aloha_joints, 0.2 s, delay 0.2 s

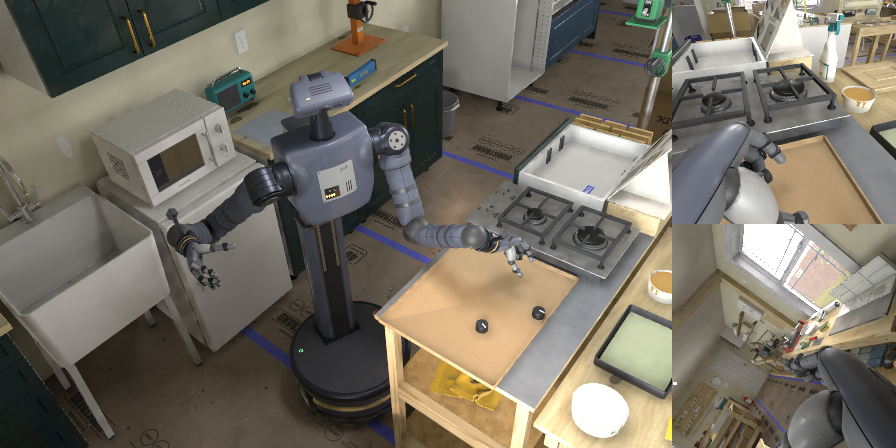R joints -39 31 78 133 112 -47 59, 327 -441 1259, 67 74 7, 74 -67 -1, 96, tips 15 -12 123, 21 106 124, 4 106 125, -13 107 122, -28 104 102. L joints 22 0 6 101 -51 -97 99, 550 410 964, 50 27 -82, 39 -92 -6, 38, tips 15 -10 124, 14 -83 126, 6 -44 75, -10 -40 66, -21 -39 59. Torso joints 755. Base. Camera 1506 -578 2269, -72 29 -63, 45 89 -11
[0.386, 0.004, 0.097, 1.768, -0.885, -1.700, 1.726, 0.40, 0.015, -0.010, 0.124, 0.014, -0.083, 0.126, 0.006, -0.044, 0.075, -0.010, -0.040, 0.066, -0.021, -0.039, 0.059, -0.687, 0.533, 1.364, 2.314, 1.959, -0.816, 1.024, 1.00, 0.015, -0.012, 0.123, 0.021, 0.106, 0.124, 0.004, 0.106, 0.125, -0.013, 0.107, 0.122, -0.028, 0.104, 0.102, 0.755, 0.000, 0.000, 0.000]

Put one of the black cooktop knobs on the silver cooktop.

[0.463, 0.009, -0.034, 1.577, -0.832, -1.648, 1.959, 0.39, 0.015, -0.011, 0.124, 0.014, -0.083, 0.126, 0.006, -0.043, 0.074, -0.010, -0.040, 0.066, -0.021, -0.039, 0.059, -0.686, 0.532, 1.363, 2.314, 1.960, -0.817, 1.022, 1.00, 0.015, -0.012, 0.123, 0.021, 0.106, 0.124, 0.004, 0.106, 0.125, -0.013, 0.107, 0.122, -0.028, 0.104, 0.102, 0.755, 0.000, 0.000, 0.000]
